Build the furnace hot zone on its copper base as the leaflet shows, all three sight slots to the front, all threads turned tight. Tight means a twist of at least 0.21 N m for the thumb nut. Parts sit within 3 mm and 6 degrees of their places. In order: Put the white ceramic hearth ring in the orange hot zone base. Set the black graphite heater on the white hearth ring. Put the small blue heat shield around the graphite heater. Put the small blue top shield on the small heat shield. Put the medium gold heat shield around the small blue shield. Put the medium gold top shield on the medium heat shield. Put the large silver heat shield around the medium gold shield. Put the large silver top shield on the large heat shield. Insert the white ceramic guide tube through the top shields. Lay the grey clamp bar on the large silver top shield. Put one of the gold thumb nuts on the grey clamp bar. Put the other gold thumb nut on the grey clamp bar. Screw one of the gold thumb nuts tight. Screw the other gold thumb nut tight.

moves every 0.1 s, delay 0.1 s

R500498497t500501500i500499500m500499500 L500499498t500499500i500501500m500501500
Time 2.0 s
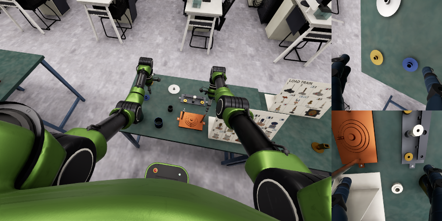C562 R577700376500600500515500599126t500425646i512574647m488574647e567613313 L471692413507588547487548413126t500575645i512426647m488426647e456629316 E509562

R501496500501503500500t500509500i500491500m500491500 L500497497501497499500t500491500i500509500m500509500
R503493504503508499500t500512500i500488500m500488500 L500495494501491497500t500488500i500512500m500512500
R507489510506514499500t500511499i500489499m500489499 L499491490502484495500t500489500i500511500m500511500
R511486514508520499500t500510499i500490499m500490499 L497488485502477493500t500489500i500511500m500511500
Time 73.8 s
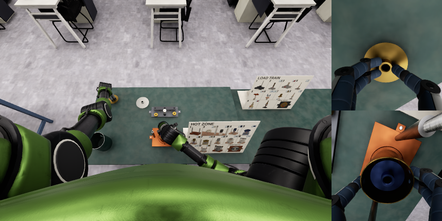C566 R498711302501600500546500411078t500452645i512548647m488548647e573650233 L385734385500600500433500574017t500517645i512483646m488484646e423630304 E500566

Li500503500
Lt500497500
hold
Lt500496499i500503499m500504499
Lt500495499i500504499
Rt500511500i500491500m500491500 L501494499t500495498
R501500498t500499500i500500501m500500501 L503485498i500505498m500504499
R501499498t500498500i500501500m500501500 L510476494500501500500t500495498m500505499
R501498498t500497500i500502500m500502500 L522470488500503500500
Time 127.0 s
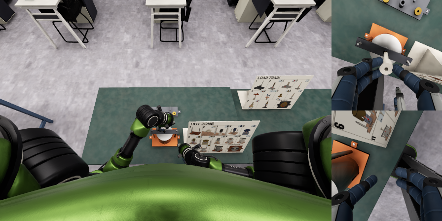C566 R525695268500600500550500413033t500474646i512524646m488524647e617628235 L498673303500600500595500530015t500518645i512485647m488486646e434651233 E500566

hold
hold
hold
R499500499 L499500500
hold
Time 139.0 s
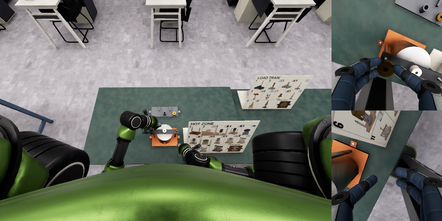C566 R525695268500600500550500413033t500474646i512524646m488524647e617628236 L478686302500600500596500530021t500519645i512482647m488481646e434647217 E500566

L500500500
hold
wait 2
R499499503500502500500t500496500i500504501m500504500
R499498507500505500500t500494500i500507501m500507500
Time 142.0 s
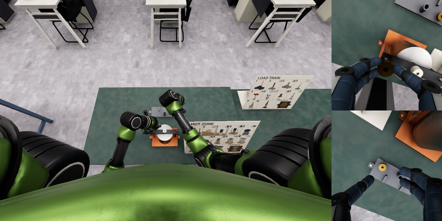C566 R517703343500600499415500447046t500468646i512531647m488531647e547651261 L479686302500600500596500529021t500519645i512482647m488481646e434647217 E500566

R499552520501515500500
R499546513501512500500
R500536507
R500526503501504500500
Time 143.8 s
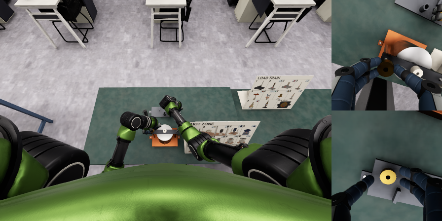C566 R517733350500600500407500462046t500468646i512531647m488531647e541648272 L479686302500600500596500529021t500519645i512482647m488481646e434647217 E500566

hold
Rt500505500i500495500m500495500
Rt500513500i500487500m500487500
Rt500513500
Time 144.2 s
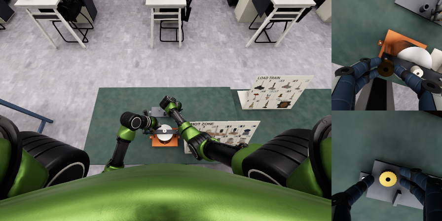C566 R517734350500600500407500462041t500471646i512529647m488529647e541648272 L478686302500600500596500529021t500519645i512482647m488481646e434647217 E500566

hold
Rt500505499i500496499m500496499
Rt500510496i500492497m500493497
Rt500515493i500488495m500488495
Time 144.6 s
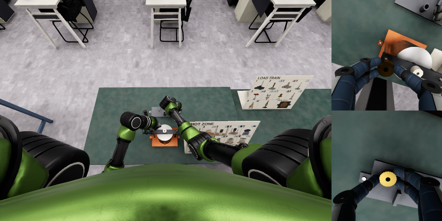C566 R517734350500600500407500462023t500480646i512520647m488520647e541648272 L479686302500600500596500529021t500519645i512482647m488481646e434647217 E500566

hold
Rt500514494i500487496m500487496
Rt500514495
hold
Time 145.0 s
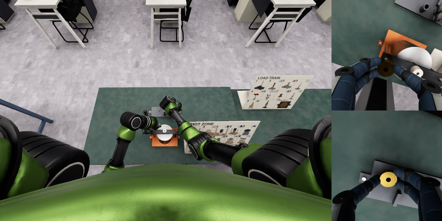C566 R517734350500600500407500462021t500482645i512520646m488519646e541648272 L478686302500600500596500529021t500519645i512482647m488481646e434647217 E500566

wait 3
R501499499
hold
hold
R501489499500499500500
R500479498500497500500
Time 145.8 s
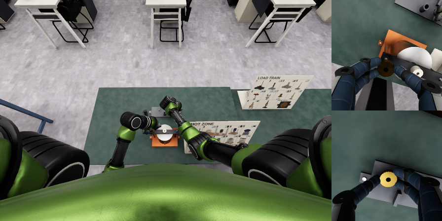C566 R517733350500600500408500462021t500482645i512520647m488519646e541648272 L479686302500600500596500529021t500519645i512482647m488481646e434647217 E500566

R500465495500493500500
R500456490500488500500
R501449485500483500500
R501447481500479500500
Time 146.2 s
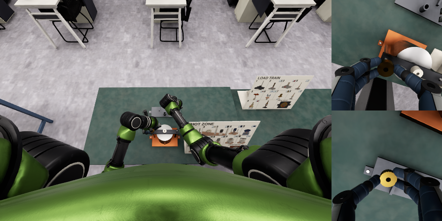C566 R517720347500600500413500451021t500482645i512519647m488519646e545650265 L479686302500600500596500529021t500519645i512482647m488481646e434647216 E500566

R501449478500477500500
R501453475500476500500
R500458473500476500500
R500462471500475500500
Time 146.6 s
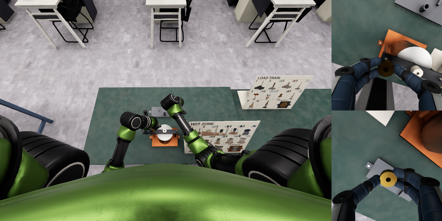C566 R517704340499600500429500430021t500482645i512519647m488519646e551652254 L478686302500600500596500529021t500519645i512482647m488481646e434647217 E500566

R500466469500475500500
R500469466500475500500
R501472465500476500500
R501474463500476500500
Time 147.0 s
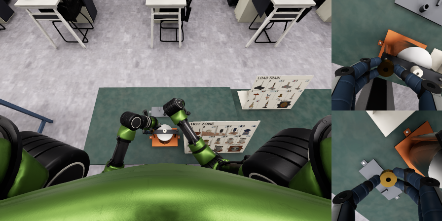C566 R517693329500600500452500412021t500482645i512519647m488519646e557653244 L478686302500600500596500529021t500519645i512482647m488481646e434647217 E500566

R501475462500476500500
R500477461500475500500
R500479460500476500500
R500482459500477500500
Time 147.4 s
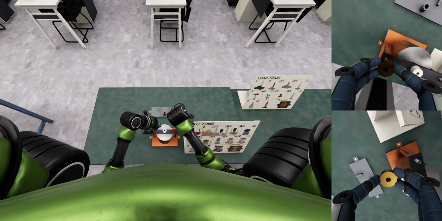C566 R517685317500600501479500402021t500482645i512519647m488519646e566651234 L478686302500600500596500529021t500519645i512482647m488481646e434647217 E500566

R500488461499479500500
R500496466499482500500 Li500512496m500512495
R500506476500487501500
R500513485500492501500
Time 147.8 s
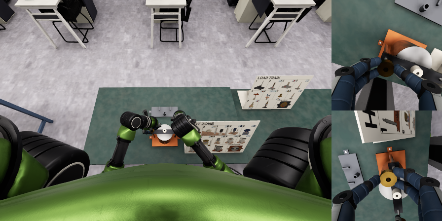C566 R517683305500600500501500400021t500482645i512519647m488519646e575648227 L478686302500600500596500529021t500520645i512482647m488481646e434647217 E500566

R500512493
hold
R500502499
hold
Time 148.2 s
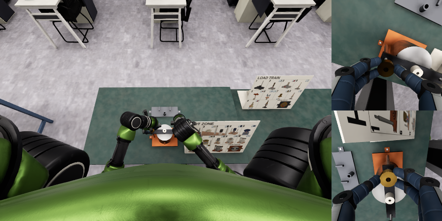C566 R517686304499600500504500400021t500482645i512519647m488519646e577647225 L478686302500600500596500529021t500520645i512482647m488481646e434647217 E500566

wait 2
R500500499 L500501500
R498503499499500499500 L500503500500499500500
R498505500 L500505500
R498506500499500499500 L500506499
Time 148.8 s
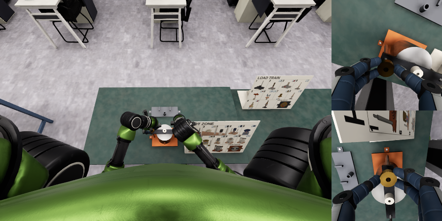C566 R517687303500600499504499400021t500482645i512519647m488519646e576647226 L478687303500600500595500530021t500520645i512482647m488481646e434647217 E500566

R499506500 L500506499
R500506499 L500506499
R500506499 L500506500
R501506499 L500506500
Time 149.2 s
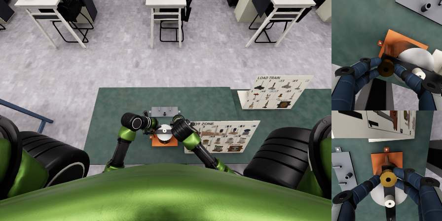C566 R517689303500600499504499400021t500482645i512519647m488519646e577647226 L478689302500600500595500530021t500520645i512482647m488481646e434647216 E500566

R500507499t500513496i500486495 L500506499
R500507499 L500506499
R500506499 L500506499
R500506499 L500506499
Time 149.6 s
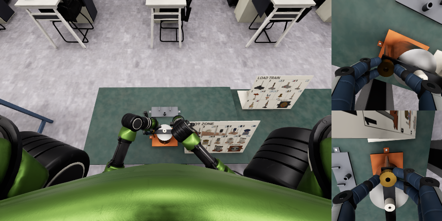C566 R517691303500600499504499400021t500481645i512519646m488519646e577647225 L478691302500600500595500530021t500520645i512482647m488481646e434647216 E500566

R500505500 L500505499
R500503500
R500499499 L500499499
R500499500
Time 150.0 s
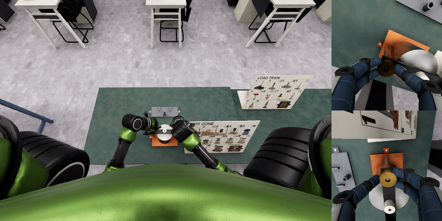C566 R517692304500600499504499400021t500481645i512519646m488518646e577647225 L478692303500600501595500530021t500520645i512482647m488482646e434647216 E500566

hold
hold
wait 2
R500500499500518500500t500511496i500491497m500491497 L500500499t500484494i500514494m500513495
R501501499501536500500t500504499i500497499m500497499 L500500499499504500500t500482493i500516494m500515495
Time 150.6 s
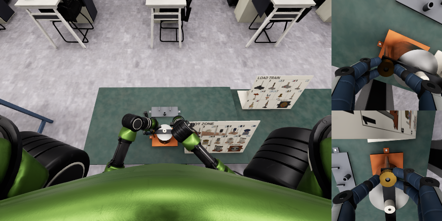C566 R517692303500600499503499400021t500481645i512519646m488519646e577647226 L478692303500600500595500530021t500520645i512482647m488482646e434647216 E500566

R501501499501550500500t500499500i500501500m500499500 L501501499499523501500t500487495i500512495m500512496
R501501499501554500500t500501500i500500501m500499500 L501501499499546501500t500489497i500510497m500509497
R501500499501556499500t500501500i500499500m500499500 L501501498499563500500t500492498i500508498m500507498
R501500499500553499500t500500499i500501500m500501500 L501501498499566499500t500494499i500506499m500505499
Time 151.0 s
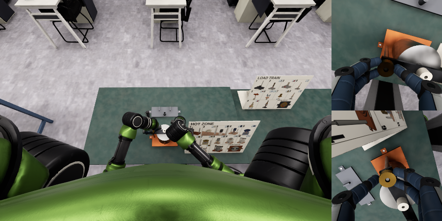C566 R517692303499600500451499413024t500479646i512520647m488520647e572650233 L478692303499600500600501500021t500520645i512482646m488482646e437649223 E500566

R500500499500536499500t500496499i500504499m500504499 L501501498499547499500t500498499i500502499m500502499
R500500499500514499500i500505499m500504499 L500501499499520500500t500501500i500500499m500500499
R500499499500489499500t500497500 L500501499499492500500t500502500i500498500m500499500
R500499499500471500500i500501500m500501500 L500500499500472500500t500503500i500497500m500497500
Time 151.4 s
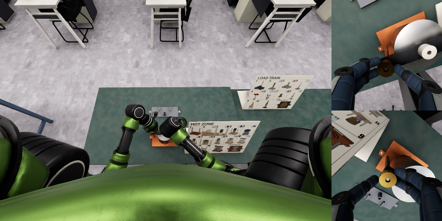C566 R517692303500600500423500436031t500476645i512523646m488523646e569651236 L479692302499600500589500454024t500521645i512481646m488480646e439651228 E500566

R500499499500456500500 L501500499500455500500
R500500499500446500500 L501500499501445500500
R499499499500440500500 L500499500501439500500i500498500
R499500499500438501500 L499499500501436500500t500501500i500498500
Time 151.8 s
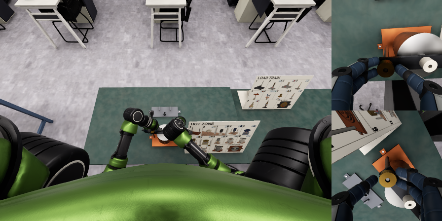C566 R517692303501600499463499407032t500475645i512524646m488524646e575649230 L478693302499600499600501503029t500524645i512478646m488478646e435648220 E500566

R499499499500438501500 L500499500501436500500m500499501
R499499500501441501500t500502500i500498500m500498500 L500499501502440500500t500497500i500503500m500502501
R499499501t500504500i500496500m500496500 Lt500498499i500502499m500501500
R499499502502487502500 L501498501502490499500t500490497i500508498m500507498
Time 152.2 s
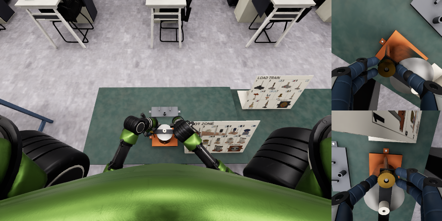C566 R517692303501600499532498405030t500476645i512523646m488523646e577646221 L478693303499600498573502568028t500523645i512478646m488478647e428645215 E500566

R500500500501519501500t500504499 L501500500501522500500t500482494i500514496m500513496
R501500500500542500500t500511496i500492498m500492498 L500500499500544500500t500479491i500517494m500516494
R501500500500559500500t500514495i500490497m500490497 L500500499500560500500t500481492m500513495
R501499500501568500500t500510497i500494498m500494498 L500500499500569499500t500483493i500514495m500512496
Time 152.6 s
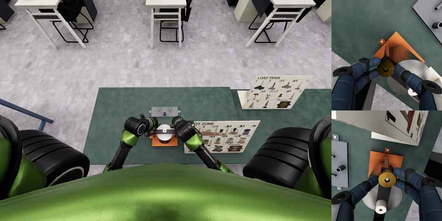C566 R517692303500600499512499401022t500479644i512519646m488519646e577647225 L478692302499600499587502549020t500519644i512481646m488482645e432646216 E500566

R501499500501573499500t500511497i500494498m500494498 L500499499500574499500t500485494i500513496m500510497
R501499499501575499500 L500499499499576498500t500486495i500511496m500509497
R501499499501559499500t500505498i500497499m500497499 L500499499499560498500t500493498i500506499m500504499
R501499499501532499500t500499500i500499500m500499500 L500499500499533499500t500501500i500501500m500501500
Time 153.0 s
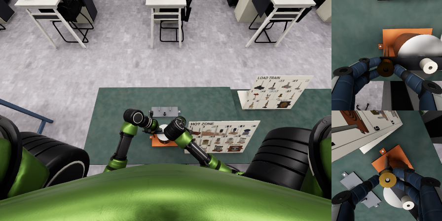C566 R517692303499600500434499424022t500480644i512519646m488519646e570651235 L478692302499600500595501469021t500519644i512481646m488482645e438650227 E500566

R500499499500502499500t500498500i500501500m500501500 L500499500499503499500t500502500i500499500m500499500
R500499499500479499500t500497500i500501500m500502500 L501499500500480500500i500498500m500498500
R500499499499462500500i500501500 L501500500500462500500
R500500500500450500500t500499500m500501500 L501500500500449501500
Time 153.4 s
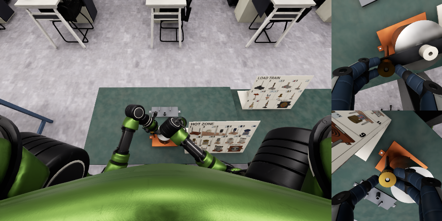C566 R517692303500600500432500427026t500477645i512521646m488521646e571650234 L479692302499600500594500466025t500522644i512480646m488480646e438650226 E500566

R500500499500442500500i500501500m500501500 L500500500500441500500
R499500499500438501500i500502500m500501500 L500499500501437500500
R499499499500438501500 L500499500502436500500
R499499500501438501500t500499500m500501500 L500499500502436500500
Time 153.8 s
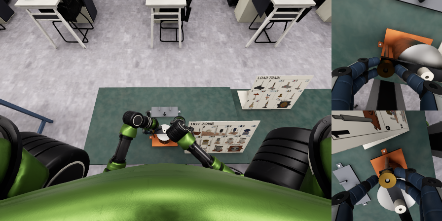C566 R517693303501600498492498400028t500477645i512522646m488522646e577647226 L478693303499600498595502532026t500522644i512479646m488479646e433647216 E500566

R498498501502452502500 L500499500502452500500i500502500m500501500
R498498501502476502500t500506499i500495499m500496499 L501498501502478499500t500490497i500509498m500508498
R499499501501506501500t500514496i500489497m500489497 L500499500501510500500t500481493i500515495m500515495
R501500500500534500500t500521492i500483495m500483495 L500500499501536500500t500480492i500517494m500516495
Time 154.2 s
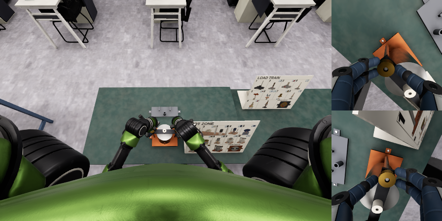C566 R517692303501600500538500408025t500479644i512521646m488520646e577646221 L478692303500600499569501572022t500520644i512481646m488481645e428645215 E500566

R501500500500553500500t500519492i500485495m500485495 L500500499500555500500t500483494i500515495m500512496
R501500500501566500500t500517493i500487496m500488496 L500499499500566499500i500514495
R501500500501572500500 L500499499500573499500t500485495i500512496m500510497
R501500499501574499500t500516494i500489496 L500499499500575498500t500486495i500511496m500508497
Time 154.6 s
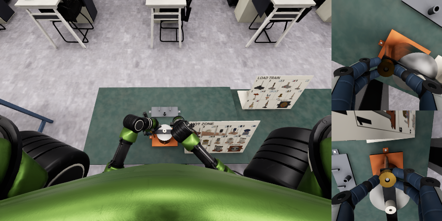C566 R517692303500600499490499400020t500480644i512518645m488518645e576648227 L478692302498600499595502530020t500520644i512482646m488483645e433647217 E500566

R501499499501567499500t500510497i500492498m500493498 L500499500499568498500t500491497i500507498m500506498
R501499499501543499500t500502499i500498499m500498499 L501499500499544499500t500498500i500502500m500502500
R500499499500515499500t500499500i500501500m500501500 L501499500499516499500t500501500i500499500m500499500
R500500499500488499500t500498500i500501500m500501500 L501499500500489500500t500502500i500498500m500498500
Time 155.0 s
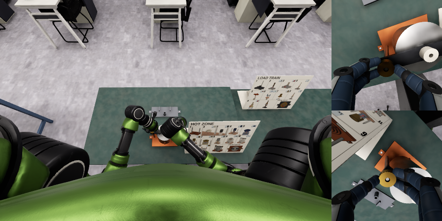C566 R517692303499600500425500434022t500480644i512519646m488519645e569651236 L478692302499600500590501457022t500520644i512481646m488482645e439651228 E500566

R500500499500469500500m500501500 L501500500500469500500
R500500500500454500500 L501500500500454500500
R500500500500444500500 L501500500500444500500
R499499500500439500500 L500499499501438500500t500499500
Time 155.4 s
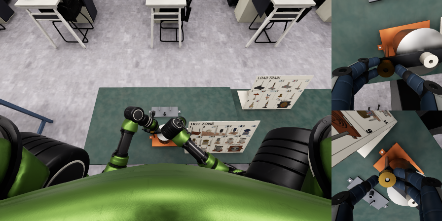C566 R517692303500600499450499413026t500478644i512521646m488520646e573649231 L478693302499600499599501489026t500522644i512479646m488479646e437649222 E500566

R499499499500437501500t500501500 L500499499501436500500
R499499499501438501500 L500499500502436500500m500501499
R499498500501444502500t500497501i500501501m500502501 L500499501502444500500t500502501i500499500m500498501
R499499501502466502500t500507498i500494499m500495499 L501499501502468499500t500493498i500506498m500505499
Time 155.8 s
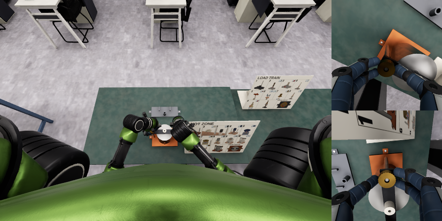C566 R517692303501600498511498401026t500477644i512521646m488520646e577647225 L478693303499600498586502551026t500522644i512479646m488480645e431646216 E500566

R499499501502493501500t500517494i500487496m500488496 L501499500502497499500t500484494i500514496m500512497
R500500500501524501500t500523491i500482494m500483494 L500500499501527500500t500478491i500518494m500517494
R501499500500546500500t500515494i500487495m500488496 L500500499500548500500t500482493i500516495m500514495
R501499500500561500500t500516494m500488496 L500499499500562500500t500485495i500513496m500511497
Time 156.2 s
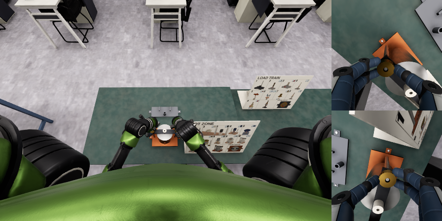C566 R517692303500600499524499403020t500480644i512518646m488518645e578646223 L478693303499600499580501560020t500519644i512482646m488482645e431646215 E500566

R501499500501570500500 L500499499500570499500
R500499499501574499500t500515495i500489496m500489497 L500499499500574499500t500486495i500512496m500510497
R500499499501574499500t500514495 L500499499499574499500t500487496i500511497m500509497
R500499499501556499500t500513496i500490497 L500499499499557499500t500489496i500510497m500507497
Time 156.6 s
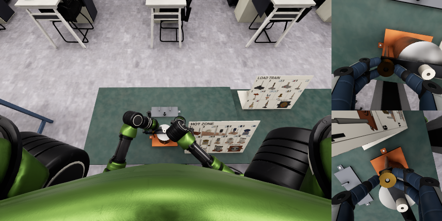C566 R517692303499600499448499415021t500480644i512518646m488518645e571650234 L478693302498600500599502486021t500520644i512482646m488482646e438650225 E500566

R500499500501532499500m500490497 L501499500498533499500t500490497i500509497m500507498
Rt500512496i500490497m500491497 L501499500499514499500m500506498
Rt500511496i500491497 Lt500491497i500508497
Rt500510497i500492497m500492498
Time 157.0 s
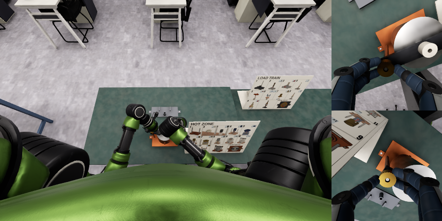C566 R517692303500600500420500440021t500480644i512518646m488518646e568651237 L478692302499600500586500449021t500520644i512481646m488482646e439651230 E500566

Rt500509497m500493498
R500499500500499500500t500506499i500495499m500496499 L501499500500499500500t500495499i500505499m500504499
R501499499500496500500t500501500i500499500m500499500 L500499500500496500500t500499500i500501500m500501500
R501499499500490500500t500499500i500501500m500501500 L500499500500490500500t500501500i500499500m500499500
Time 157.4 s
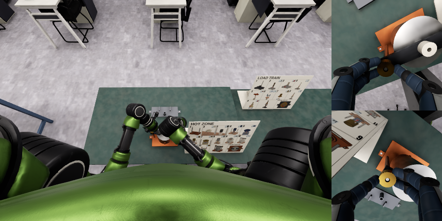C566 R517692303500600500420500440022t500479645i512519646m488519646e568651237 L479692302499600500587500450023t500521645i512481646m488481646e439651230 E500566

R501499499500478500500t500498500i500502500m500502500 L500499500500478500500t500502500i500498500m500498500
R500499500500466500500 L501499500500464500500i500498500
R500500499500453500500 L501499500500451500500
R500500499500444500500t500501499 L500499499501443500500
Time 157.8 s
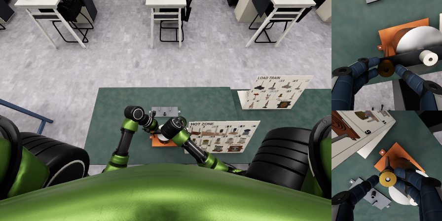C566 R517692303500600499445500416027t500477645i512521647m488521646e572650233 L479692302499600499599501483027t500523645i512479646m488479646e438650224 E500566

R500500499500439500500i500500499 L500500499501438501500
R499499499500438501500 L500500499501437501500t500499500
R499499499501438501500 L500499500502437500500
R499499500501446502500t500498501i500501500 L500499501502446499500t500500501m500499500
